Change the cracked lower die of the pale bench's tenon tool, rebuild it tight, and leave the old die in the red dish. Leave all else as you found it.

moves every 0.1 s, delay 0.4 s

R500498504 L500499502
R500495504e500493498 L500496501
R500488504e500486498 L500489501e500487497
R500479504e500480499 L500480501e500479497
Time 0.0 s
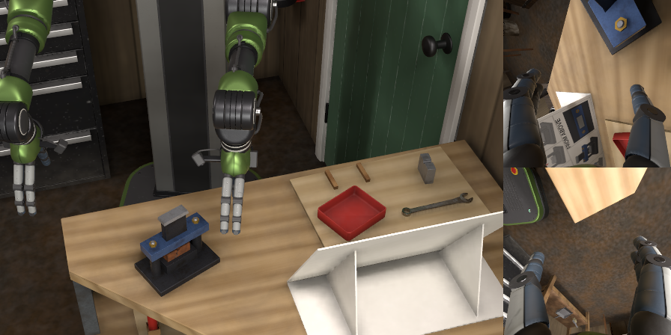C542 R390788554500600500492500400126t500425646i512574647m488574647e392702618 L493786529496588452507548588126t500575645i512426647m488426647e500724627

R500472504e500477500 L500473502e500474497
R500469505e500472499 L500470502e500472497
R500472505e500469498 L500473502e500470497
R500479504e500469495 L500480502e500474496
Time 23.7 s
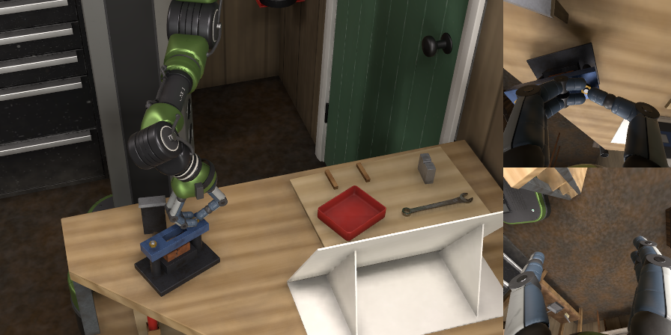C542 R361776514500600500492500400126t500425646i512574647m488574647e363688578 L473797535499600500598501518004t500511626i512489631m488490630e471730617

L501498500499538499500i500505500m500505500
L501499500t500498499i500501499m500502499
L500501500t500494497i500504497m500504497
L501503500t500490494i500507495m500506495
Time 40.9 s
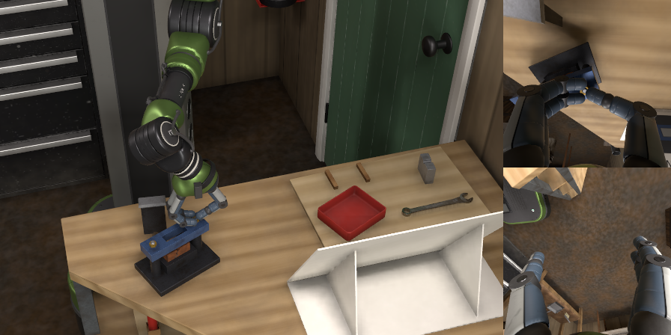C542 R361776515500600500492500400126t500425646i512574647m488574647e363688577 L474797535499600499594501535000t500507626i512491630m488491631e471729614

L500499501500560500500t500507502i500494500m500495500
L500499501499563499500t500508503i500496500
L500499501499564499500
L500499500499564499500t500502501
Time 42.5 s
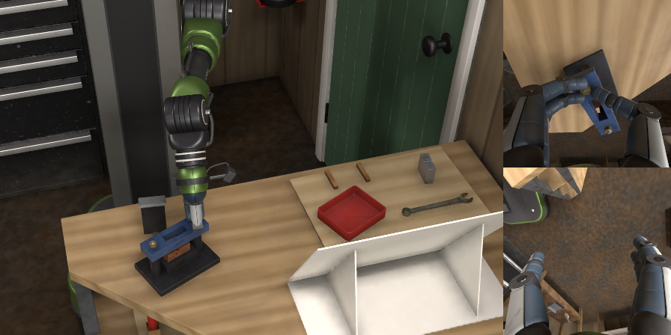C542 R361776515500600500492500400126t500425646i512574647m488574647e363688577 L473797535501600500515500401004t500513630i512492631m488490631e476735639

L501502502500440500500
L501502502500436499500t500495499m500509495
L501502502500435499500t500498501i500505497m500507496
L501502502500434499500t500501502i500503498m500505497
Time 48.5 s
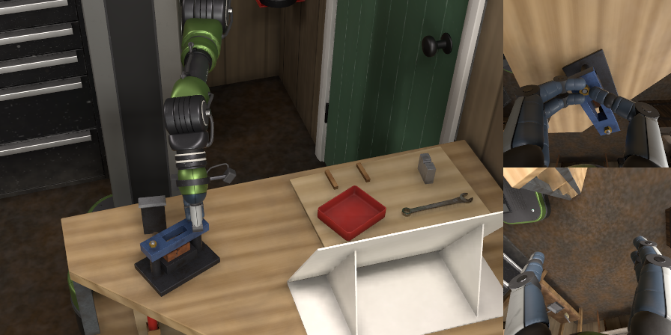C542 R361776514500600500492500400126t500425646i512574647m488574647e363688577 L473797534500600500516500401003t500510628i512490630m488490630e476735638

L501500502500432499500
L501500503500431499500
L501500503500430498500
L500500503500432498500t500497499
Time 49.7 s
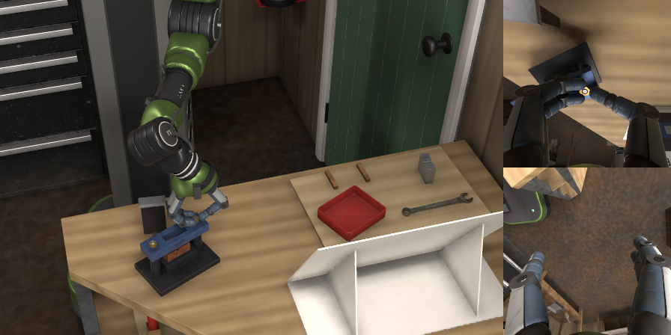C542 R361776514500600500492500400126t500425646i512574647m488574647e363688578 L474797535500600500598500519006t500512629i512489630m488489630e471730617

L500499500500508500500t500501500m500498500
L500499500500529500500
L500499500500550500500t500496501i500504501m500504501
L500499501500563500500
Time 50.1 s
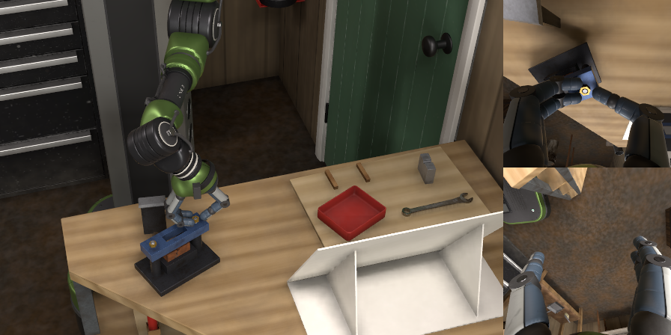C542 R361776514500600500492500400126t500425646i512574647m488574647e363688578 L474797535500600500598500519013t500515629i512485630m488486630e471730617

L500499501499567500500t500496500i500505500m500505500
L500499500499569500500t500495500i500505500m500506500
L500499500498561500500t500500499i500505500m500505500
L500499499498540500500t500498499i500501499m500501499
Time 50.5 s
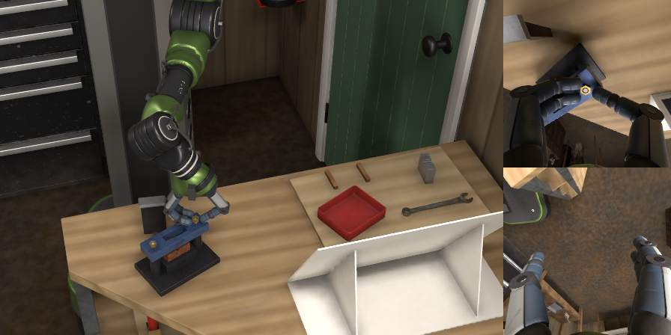C542 R361776514500600500492500400126t500425646i512574647m488574647e363688578 L474797535499600501596501473009t500513630i512487631m488487631e472732624

L501499500498519500500t500498498
hold
Lt500498499i500502499m500501499
L500499501m500502499
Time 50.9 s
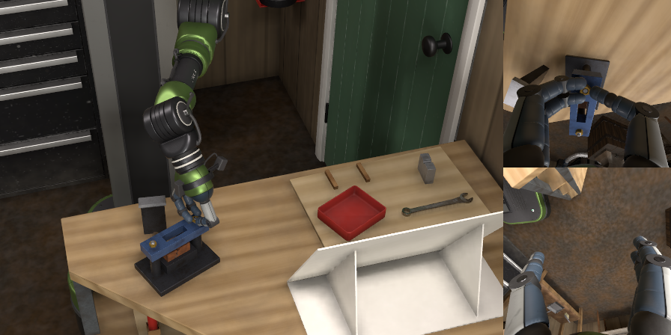C542 R361776514500600500492500400126t500425646i512574647m488574647e363688577 L473797535500600501556501417003t500512629i512491631m488491631e475735635

L500500501
L500502501
L500503501
hold
L501502501500492500500
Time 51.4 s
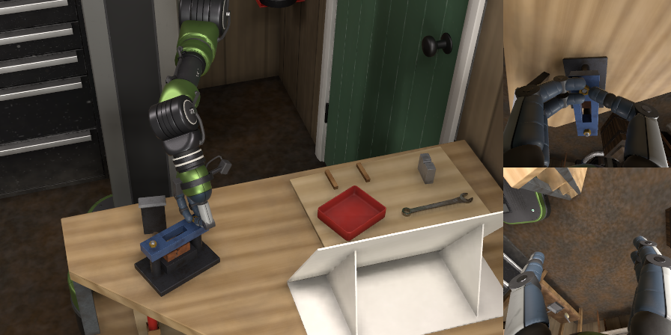C542 R361776514500600500492500400126t500425646i512574647m488574647e363688577 L474797534500600500552500415003t500510628i512490631m488490631e475735636

L501502502500471500500
L501502502500451500500
L501502502501437500500
L501501502500432500500
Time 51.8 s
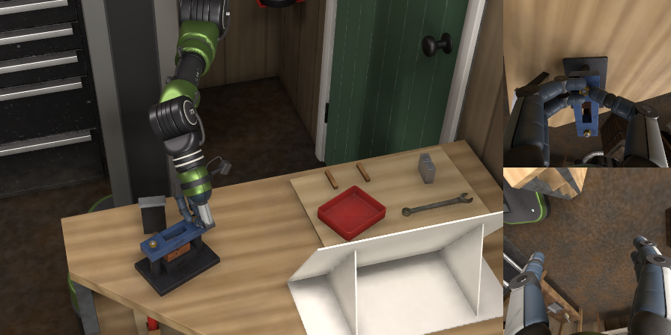C542 R361776515500600500492500400126t500425646i512574647m488574647e363688577 L474797534500600500552500415002t500510628i512490630m488491630e475735635

L501501503501430499500
L501501503501438499500
L501500502501459499500
hold
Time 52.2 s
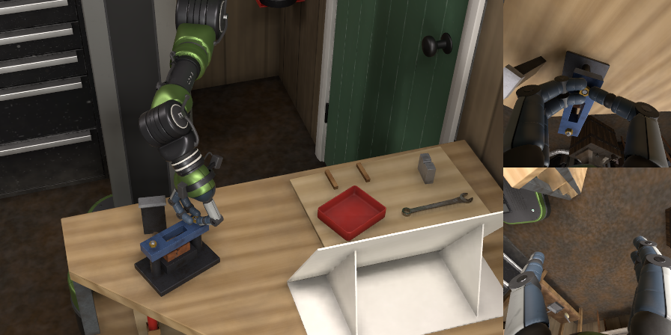C542 R361776514500600500492500400126t500425646i512574647m488574647e363688577 L474797535499600500589501454002t500510628i512491630m488491630e473733626

hold
hold
hold
L500500501
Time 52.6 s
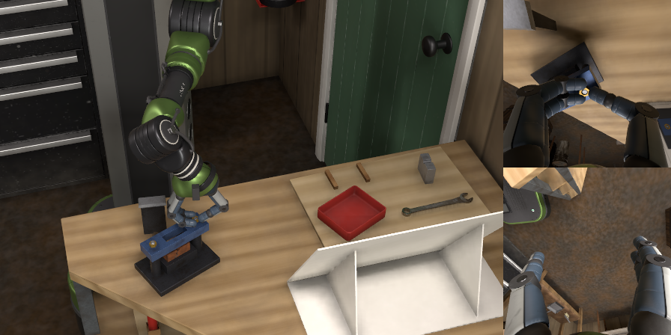C542 R361776514500600500492500400126t500425646i512574647m488574647e363688577 L474797535499600499599501516002t500510628i512491630m488491630e471730617

hold
L500499501
L500497501
L500496501
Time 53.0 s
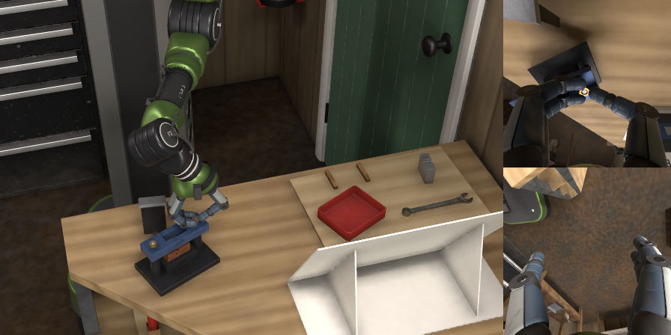C542 R361776514500600500492500400126t500425646i512574647m488574647e363688577 L474797535500600500598500519002t500510628i512491630m488491630e471730617

L500495501
L500495501
L500495501
L500495501
L500495501
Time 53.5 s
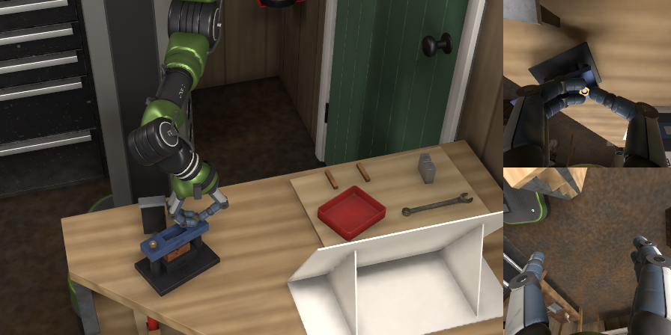C542 R361776514500600500492500400126t500425646i512574647m488574647e363688577 L474797535500600500598500519002t500511629i512490630m488491630e471730617

hold
hold
hold
L502492503500503500500t500497499m500501500
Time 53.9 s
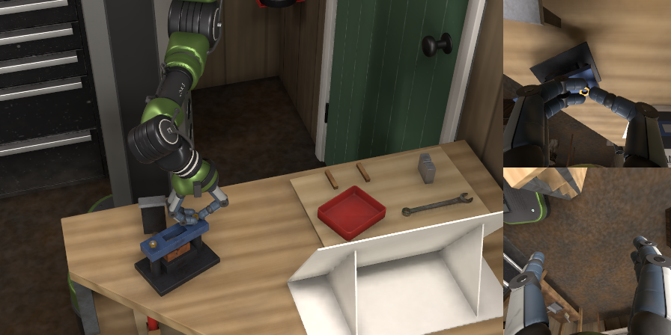C542 R361776514500600500492500400126t500425646i512574647m488574647e363688578 L474795535500600500598500519002t500511629i512490630m488491630e471730617

L504487505500507500500
L509488509500516500500
L513495513500525499500
L517503516500532499500
L518509518500535500500
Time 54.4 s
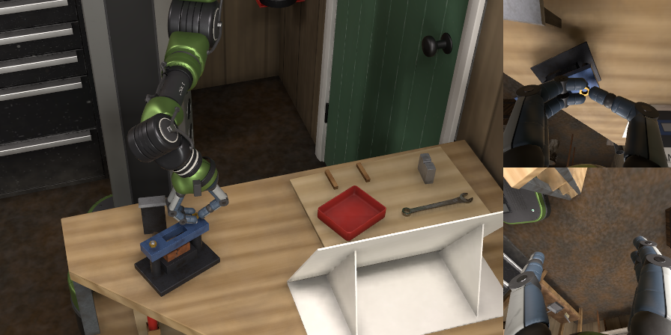C542 R361776514500600500492500400126t500425646i512574647m488574647e363688578 L474794535500600500599501517002t500510629i512490630m488491631e472730618

L519514518500536500500
L519517518499537500500
L519526517499537500500
L519536517499535500500
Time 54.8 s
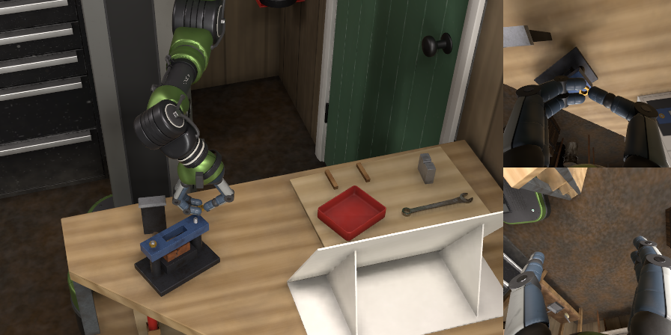C542 R361776514500600500492500400126t500425646i512574647m488574647e363688578 L478792539500600500599500488002t500510629i512490631m488491631e474733629

L515546514499529500500
L510551511499521500500
L505546506499512500500
L503537504
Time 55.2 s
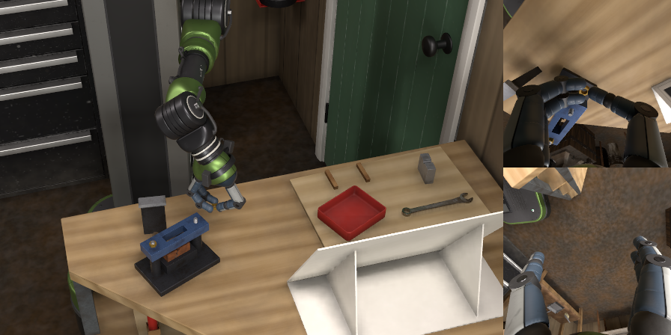C542 R361776514500600500492500400126t500425646i512574647m488574647e363688577 L485799545500600501585501447002t500510629i512490631m488491631e476735641

L501525502499502500500
L500517502
hold
L500503501t500499499i500501500
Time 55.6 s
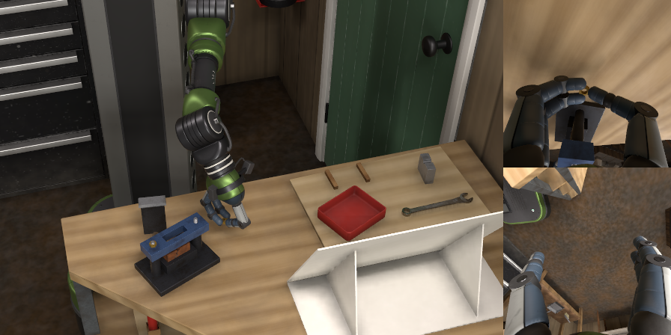C542 R361776514500600500492500400126t500425646i512574647m488574647e363688577 L488816548500600501570501429002t500510629i512490631m488491631e477736643

Lm500501500
Lt500501500i500499500m500499500
Lt500502500i500498500m500498500
Lt500504500i500496500m500496500
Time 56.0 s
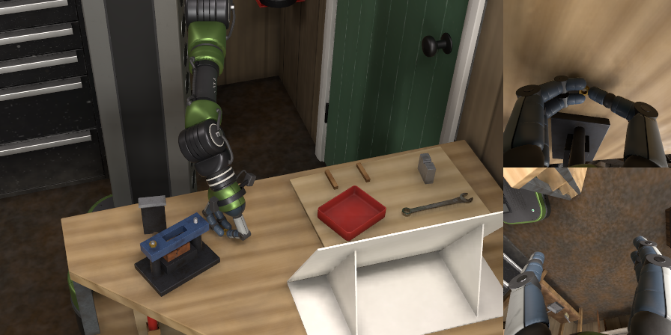C542 R361776514500600500492500400126t500425646i512574647m488574647e363688577 L489821548500600500569500428002t500510629i512490631m488491631e477736642

Lt500505500i500495500m500495500
Lt500505500i500495499m500494499
hold
Lt500502501i500498500
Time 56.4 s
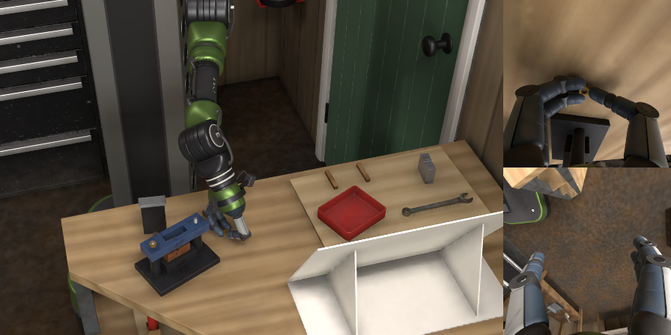C542 R361776514500600500492500400126t500425646i512574647m488574647e363688577 L489821548500600500570500428005t500512629i512489631m488489631e477736642

L500496501m500499500
L500491501
L499480501
L498466500500501500500
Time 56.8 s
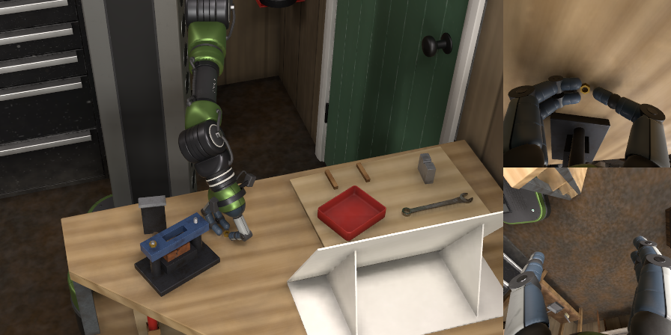C542 R361776514500600500492500400126t500425646i512574647m488574647e363688577 L489821548500600500570500428016t500517629i512483630m488484630e477736642

L495453497500503500500
L490445493500506500500
L482443486500510500500
L473448479500514500500
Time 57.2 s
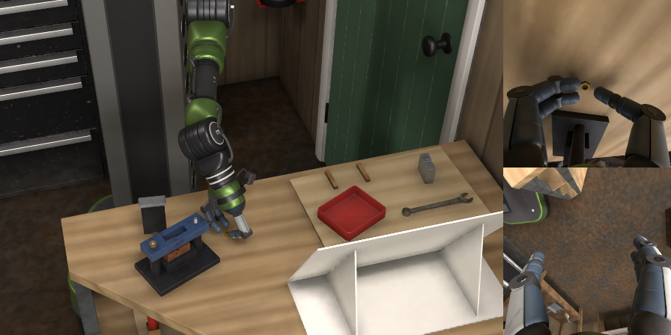C542 R361776514500600500492500400126t500425646i512574647m488574647e363688577 L489817548500600500570500428017t500518630i512483631m488483630e477736644

L464458471500519500500
L457470465500523500500
L452482461501526500500
L450490460500527500500
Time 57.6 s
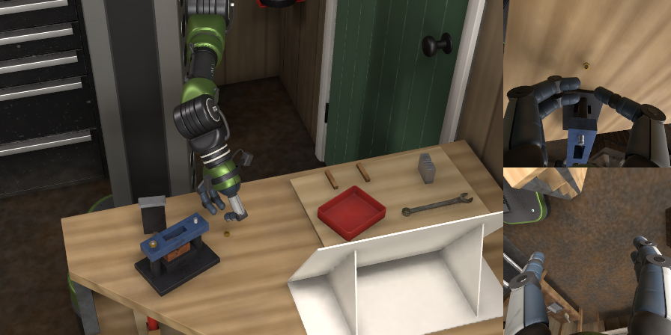C542 R361776515500600500492500400126t500425646i512574647m488574647e363688577 L485800545500600499564500423017t500518630i512483631m488483630e477736644

L451496461500526500500
L454499463499525501500
L462503470499521501500
L473506479499515501500
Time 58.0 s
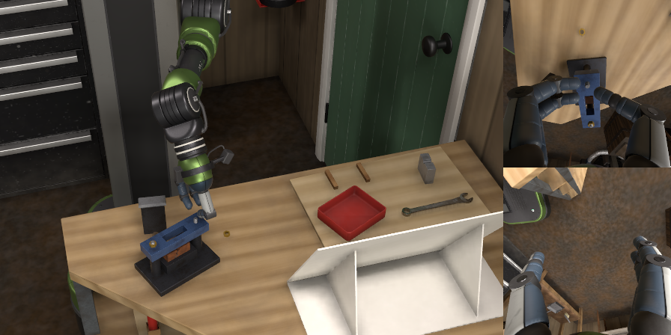C542 R361776514500600500492500400126t500425646i512574647m488574647e363688577 L470790533500600500541500409017t500518630i512483631m488483630e474734633

L484506488500509501500
hold
hold
L500500501499500500500
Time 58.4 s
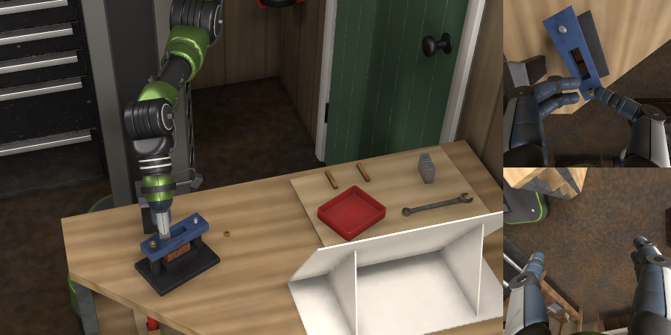C542 R361776514500600500492500400126t500425646i512574647m488574647e363688578 L455790520500600500514500401017t500518630i512483631m488483630e471731622

hold
hold
L501504501t500499500
L501510502i500501500m500501500
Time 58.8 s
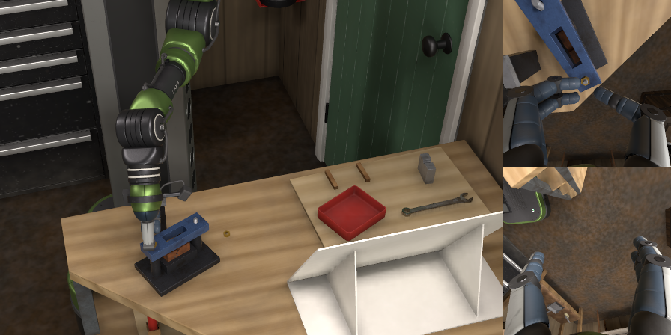C542 R361776514500600500492500400126t500425646i512574647m488574647e363688578 L452792518500600500509500400017t500518630i512483631m488483630e470731620

L501513502
L501512502t500496500i500504500m500504500
Lt500495500i500505500m500505500
L501503501500499500500t500495500i500505500
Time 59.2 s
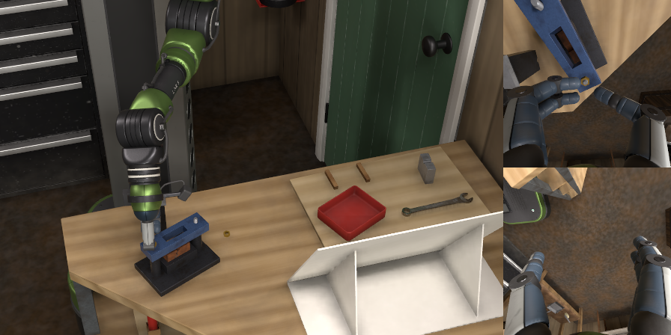C542 R361776514500600500492500400126t500425646i512574647m488574647e363688578 L453793518500600500509500400017t500517630i512483631m488483630e470731620

Lt500495500i500505500m500505500
L500500501t500495500i500505500m500505500
L500501501t500495500i500505500m500505500
L500502501t500500499i500501500m500505501
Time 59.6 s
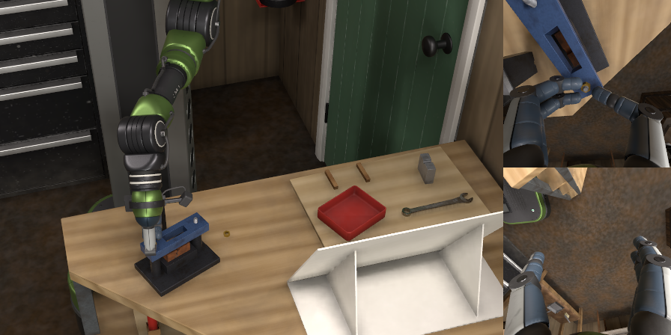C542 R361776514500600500492500400126t500425646i512574647m488574647e363688578 L453796518500600500509500400009t500513630i512487631m488487630e470731620

Lt500498498i500502498m500501499
L500503501500497500500t500494496i500505497m500504497
L500502501500479500500t500490494i500507496m500506495
L500502502501460500500i500508496
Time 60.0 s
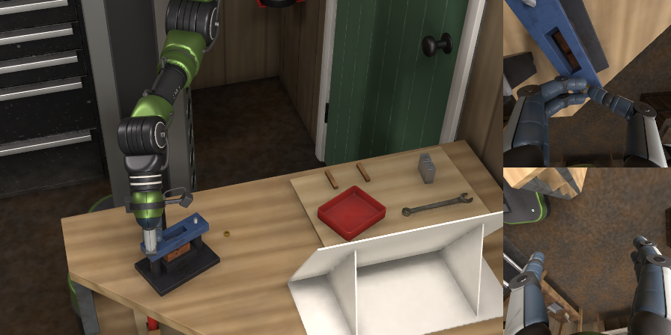C542 R361776514500600500492500400126t500425646i512574647m488574647e363688578 L453797518500600500510500400001t500509630i512491632m488491631e470731620

L500502502501445500500
L500502502500438500500t500492495m500507495
L500502502499436499500
L500502502499436499500
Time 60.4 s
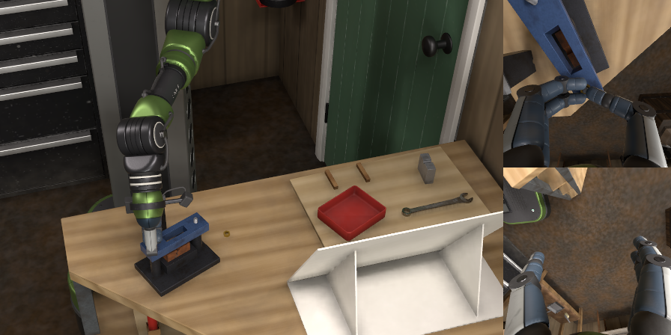C542 R361776514500600500492500400126t500425646i512574647m488574647e363688577 L453797518500600500522500402000t500507628i512491631m488491631e469730619

L500502502500436499500
L500502502500436499500
L499502502501436499500
L499502502501436500500
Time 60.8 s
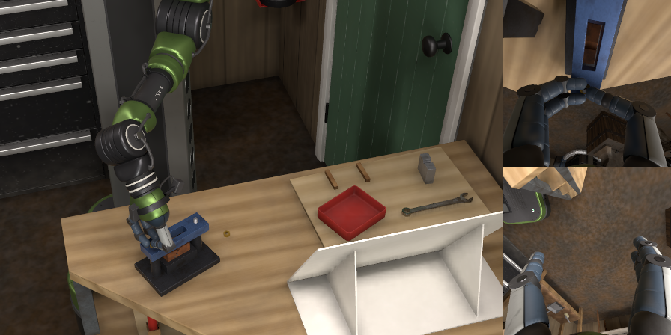C542 R361776514500600500492500400126t500425646i512574647m488574647e363688577 L453797518499600500580501439000t500507627i512491631m488491631e464725609

L499502502501436500500
L499501502501439500500i500508496m500507496
L499500502501456499500t500496498i500504497m500504497
L499498502t500503501i500498499m500497499
